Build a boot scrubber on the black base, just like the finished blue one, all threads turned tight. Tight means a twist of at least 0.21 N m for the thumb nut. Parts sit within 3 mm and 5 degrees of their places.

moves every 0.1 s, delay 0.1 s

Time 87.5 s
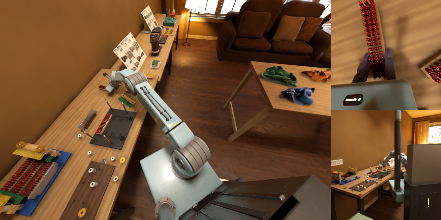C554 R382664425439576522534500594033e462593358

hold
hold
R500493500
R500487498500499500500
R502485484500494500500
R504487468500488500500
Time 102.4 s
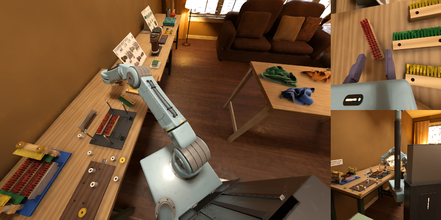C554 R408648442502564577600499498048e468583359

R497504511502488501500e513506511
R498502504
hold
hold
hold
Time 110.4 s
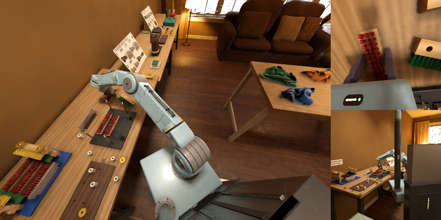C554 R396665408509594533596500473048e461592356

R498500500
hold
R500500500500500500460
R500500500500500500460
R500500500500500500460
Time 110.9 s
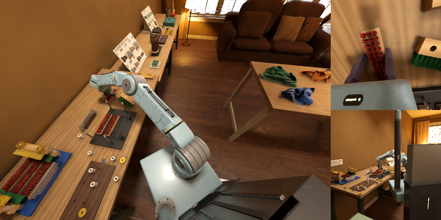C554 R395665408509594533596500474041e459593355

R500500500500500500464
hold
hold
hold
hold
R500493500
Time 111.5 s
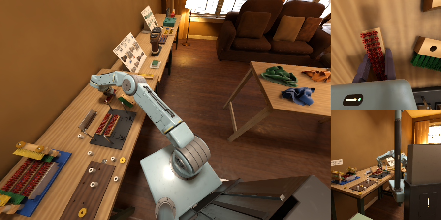C554 R395665408509594533596500474033e459593355

R500483499
R502469495
R506458489
R511452481500499500500
R514452474e524453493
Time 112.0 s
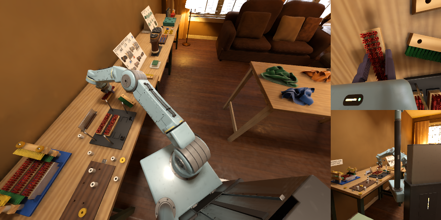C554 R396653405509594534596500474033e462583354

R517452470e525453490
R518455468499499500500
R520461463
R524469458500499500500
R526477453500498500500
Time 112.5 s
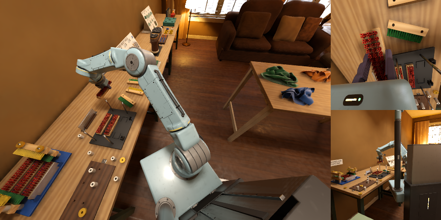C554 R405628389508594534597501476033e476557347

R527485451e527466480
R528493449499499499500e524471481
R528500449499499499500e521474480
R527509450499499500500e517479481
R525519453499499500500e511486486
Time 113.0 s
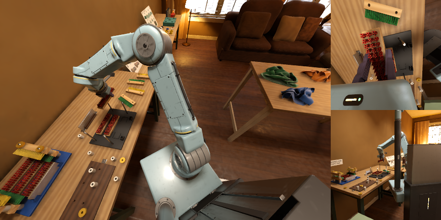C554 R420621362507594534598500478033e490538336

R522533461499499500500e500497495
R516545471e489507505
R510550482499499500500e482516512
R505546489e479520514
R503534494e483517511
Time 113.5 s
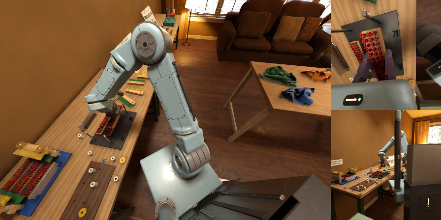C554 R431640343506594534598500480033e488538334

R501521497e489511507
R501509499e495506504
R500502500
hold
hold
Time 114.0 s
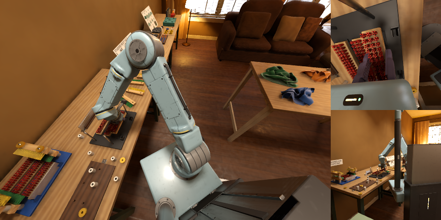C554 R431651342506594534598501481033e482544338

R499502499500500501500
R498506497499500503500
R497510495499500506500
R497512495499500507500
R498514495499500506500
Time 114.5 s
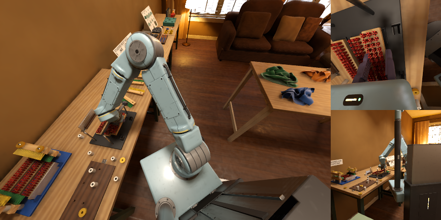C554 R430654340500594533598506481033e482545339

R498514496499501505500
R499510498
R500507500
R500504501
R500502502
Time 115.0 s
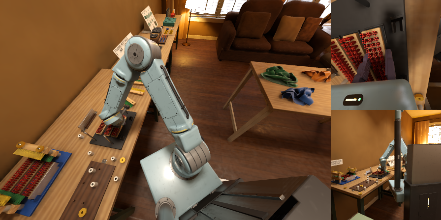C554 R430660339495595532597512480033e480548341

R501501503
R501501503502500500500
R501501502503500500500
R501502501503500500500
R502501500
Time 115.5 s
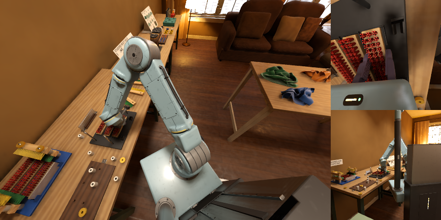C554 R430661340495594534597512481033e479548341

R503501500501500499500
R503500500500500497500
R502500500500501496500
R501501500500501494500
R501501500499500493500
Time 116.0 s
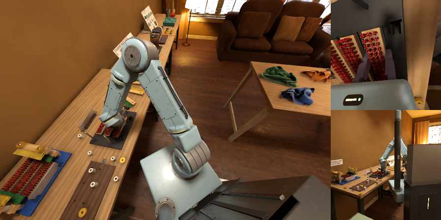C554 R431661340499594535598508481033e478549340

R500501500498500494500
R499501500499501496500
hold
R500500500500500499500
R500500500
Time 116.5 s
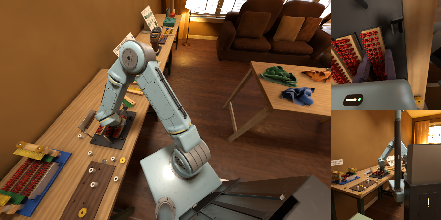C554 R430662340507594534598500480033e475550340

hold
R500500500500500500510
R500500500500500500509
hold
hold
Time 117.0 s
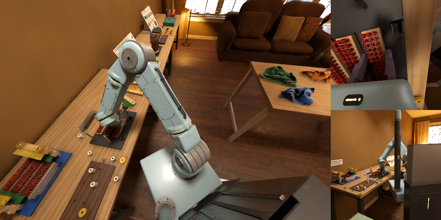C554 R430662340507594534598500480042e475550340

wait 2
R502495499
R503487499
R500473500
R493464502500500500478e518482491
R476469506
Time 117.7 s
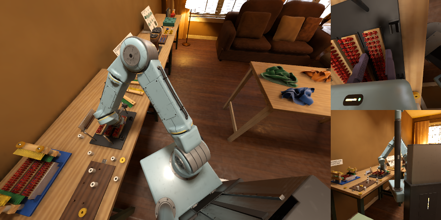C554 R431656339507594534598500480042e478546338

R459480510
R449490511
R447495512
R446498512
R446499512501500501500
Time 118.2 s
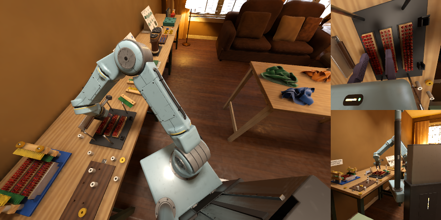C554 R409645344507594533598499480037e471550336

R446499513
R447499513e466533494
R450500511e467535493
R456501511
R471505507
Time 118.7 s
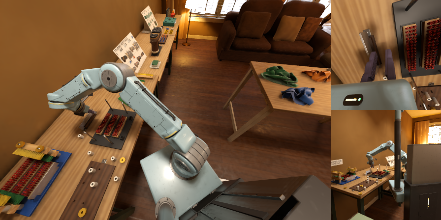C554 R380644351507594533598500480020e453567333

R486508503
R495506502
hold
hold
hold
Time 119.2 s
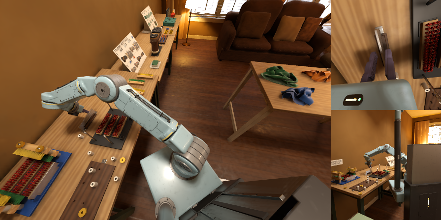C554 R372646353507594534598500480020e446574330

R499504501
R497509501
R496517501
R496523501
R498521501
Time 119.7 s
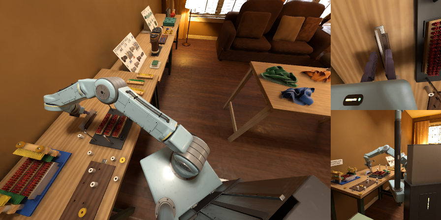C554 R371652353507594534598500480020e445577330

R499517500
R497509501
R494504501
hold
hold
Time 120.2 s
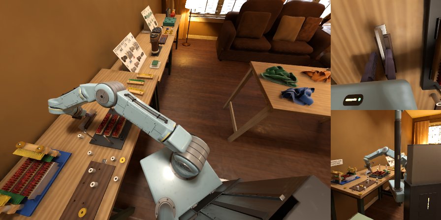C554 R369658354507594534598500480020e442583330

hold
R499500500501500500480
hold
R500500500
hold
hold
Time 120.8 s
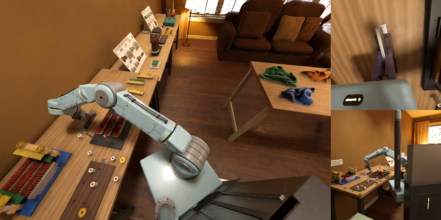C554 R368658353507593535598500480006e442583330

hold
hold
hold
R500492500
R501483500
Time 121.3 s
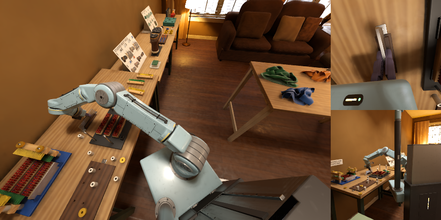C554 R368658354507593535598500480005e442583330

R507472499
R515466497
R529472495e527464511
R541484493e534463515
R549490493499500500500
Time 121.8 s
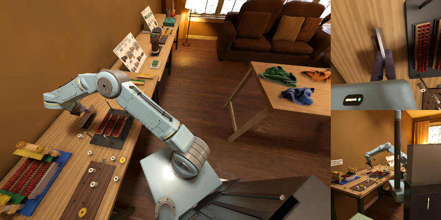C554 R378644352506593535598501480005e449570331

R553491490
R558493490
R560496490
R560498490e540470502
R559499490e539474500
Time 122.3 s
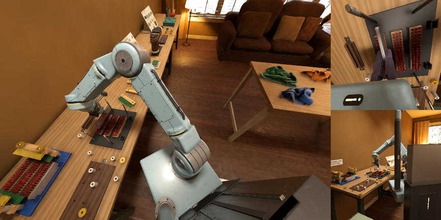C554 R409641347506594535598501480005e471549335

R557500491
R553500491
R543500493
R529501495
R516501497
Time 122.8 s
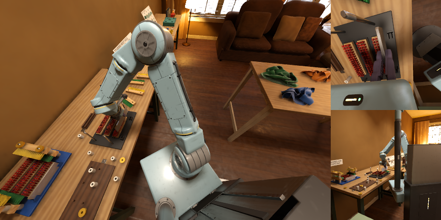C554 R436641343506594535598501480005e489536333

R506500499
hold
R500500500
hold
R500500499
R499501498500500498500
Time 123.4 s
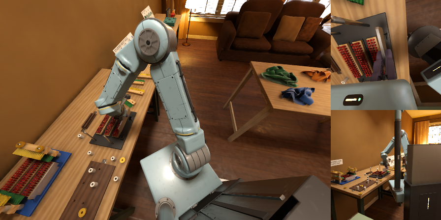C554 R439642342507594534598500480005e492535332

R499503497499500496500
R498505496498500495500
R498506495498499494500
R498506494499499493500
R498506494499499493500
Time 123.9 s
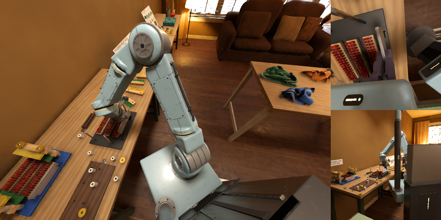C554 R438644340515593532598491481005e487538333

R498506495498500493500
R499507496498500493500
R499508497499500495500
R499508497500500497500
R499507499
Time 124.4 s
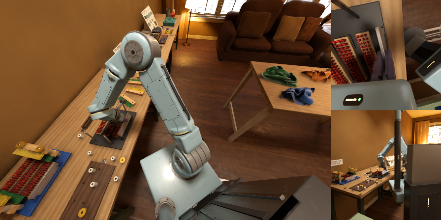C554 R438649338526592531596479482005e480543335

R499505500
R499503500
R498501500
R497500500
R498500500500500503500
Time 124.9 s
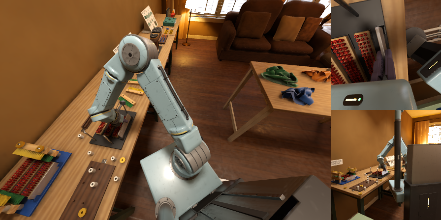C554 R437651338526591531596479482005e478545336

R500501499501500507500e508497503
R502502499502499510500
R503504500502499511500
R502505499501500510500
R502507500500500507500
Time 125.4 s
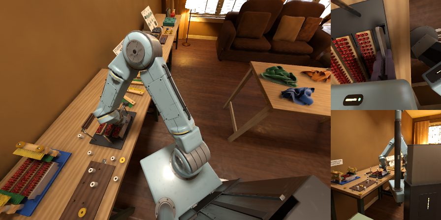C554 R437653338512593534598494482005e481543336

R502506499500500504500
R501505499500500502500
R500504500
R500503500
hold
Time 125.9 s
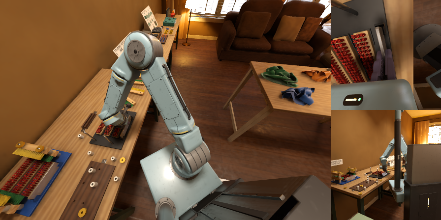C554 R438656338507594534598500481005e482544337

hold
R500501500500500500510
R500501500500500500508
hold
hold
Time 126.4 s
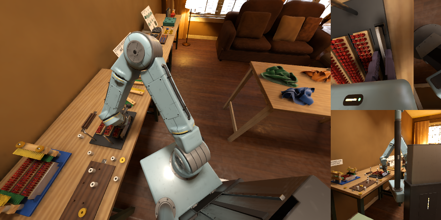C554 R438656338507594534598500482014e481544337

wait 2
R502495499
R504487498
R502474493501500500500
R498465486502500500520
R496464473503500499500
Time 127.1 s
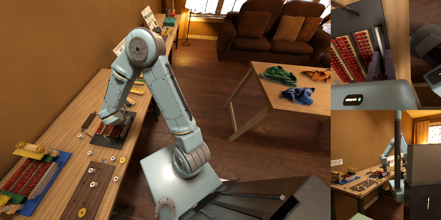C554 R439650336507593535598500482014e485539333

R494466463504500499500e502482470
R493468457505500499500e499485469
R493470455505500499500e497487468
R492473453505500499500e494490469
R492480454505501499500e488495474
